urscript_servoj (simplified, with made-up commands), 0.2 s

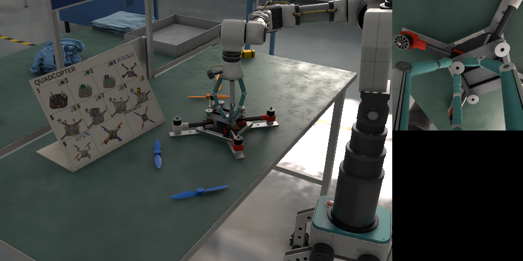R joints 86 -6 -83 95 82 -98 166, 455 238 86, 0 0 -100, 41 -91 0, 22, tips 0 -17 199, 15 9 200, -16 8 200. Torso joints 298. Base. Camera 52 1594 817, 32 -81 -49, -93 -36 0
servoj([1.4945, -0.1122, -1.4547, 1.6616, 1.4232, -1.7162, 2.9006])
rq_move(223)
set_thumb([0.000, -0.017, 0.199])
set_index([0.015, 0.009, 0.200])
set_middle([-0.016, 0.008, 0.200])
set_torso([0.298])
set_base([0.000, 0.000, 0.0000])

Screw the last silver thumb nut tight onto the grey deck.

servoj([1.5089, -0.1095, -1.4619, 1.6618, 1.4384, -1.7053, 2.5177])
rq_move(220)
set_thumb([0.000, -0.019, 0.198])
set_index([0.016, 0.010, 0.199])
set_middle([-0.017, 0.009, 0.199])
set_base([0.000, 0.000, 0.0001])
